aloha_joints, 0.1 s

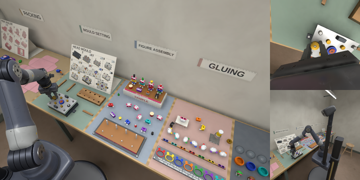R joints -40 45 82 0 53 2, 436 313 873, 0 0 -100, 61 -79 0, 29. Torso joints 491. Base. Camera 48 -525 1736, 61 29 -74, 43 -90 0
[-0.694, 0.790, 1.430, -0.002, 0.919, 0.038, 0.26, 0.491, 0.000, 0.000, 0.000]

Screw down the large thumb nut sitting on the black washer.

[-0.696, 0.792, 1.427, -0.003, 0.923, 0.529, 0.00, 0.491, 0.000, 0.000, 0.000]
